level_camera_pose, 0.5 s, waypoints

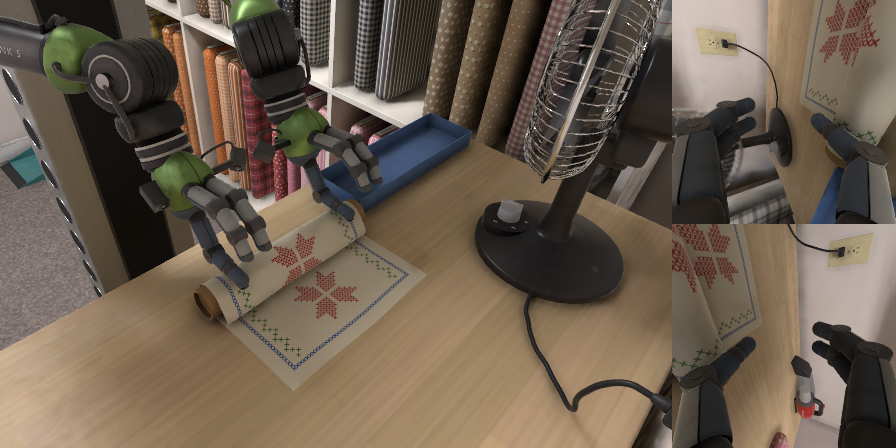R -84 378 371, 65 40 -65, 28 -92 -28, 63, tips 0 -41 146, 12 39 147, -12 39 147. L 44 391 513, 65 39 -65, -28 92 28, 61, tips 0 39 145, 12 -39 147, -12 -39 146. Base. Camera 482, 3 65 76, 100 -4 0
R479595343565540435528408472063t500500500i500500500m500500500 L511598378565539435472592528061t500500500i500500500m500500500 B500500500

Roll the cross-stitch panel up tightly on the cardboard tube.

R479596343565539435528408472063i500501500m500501500 L521598368565539435472592528063t500502500
